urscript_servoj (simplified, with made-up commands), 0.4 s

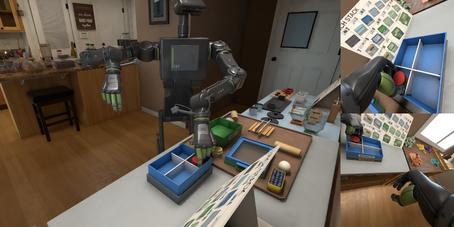R joints 57 79 -51 120 67 -74 40, 442 -346 219, -7 0 -100, 100 1 -7, 17, tips 15 31 125, 24 63 125, 6 63 125, -10 41 66, -21 39 60. L joints 72 1 -86 53 41 -60 60, 639 -39 69, 0 0 -100, -100 7 0, 29, tips 15 -17 124, 15 -76 125, 6 -45 63, -10 -43 56, -22 -42 50. Torso joints 449. Base. Camera 1204 -211 512, -91 10 -40, 11 99 0
right: servoj([1.0009, 1.3704, -0.8853, 2.0977, 1.1714, -1.2869, 0.7020])
right: rq_move(210)
right: set_thumb([0.015, 0.031, 0.125])
right: set_index([0.024, 0.063, 0.125])
right: set_middle([0.006, 0.063, 0.125])
right: set_ring([-0.010, 0.041, 0.066])
right: set_little([-0.021, 0.039, 0.060])
left: servoj([1.2515, 0.0186, -1.4925, 0.9297, 0.7186, -1.0387, 1.0388])
left: rq_move(178)
left: set_thumb([0.015, -0.017, 0.124])
left: set_index([0.015, -0.076, 0.125])
left: set_middle([0.006, -0.045, 0.063])
left: set_ring([-0.010, -0.043, 0.056])
left: set_little([-0.022, -0.042, 0.050])
set_torso([0.449])
set_base([0.000, 0.000, 0.0000])

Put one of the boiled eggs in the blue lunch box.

right: set_ring([-0.010, 0.040, 0.066])
right: set_little([-0.021, 0.039, 0.059])
left: servoj([1.2535, 0.0187, -1.4910, 0.9300, 0.7205, -1.0406, 1.0367])
left: rq_move(182)
left: set_thumb([0.015, -0.018, 0.124])
left: set_middle([0.006, -0.043, 0.073])
left: set_ring([-0.010, -0.041, 0.061])
left: set_little([-0.021, -0.039, 0.057])
set_base([0.000, 0.000, 0.0002])
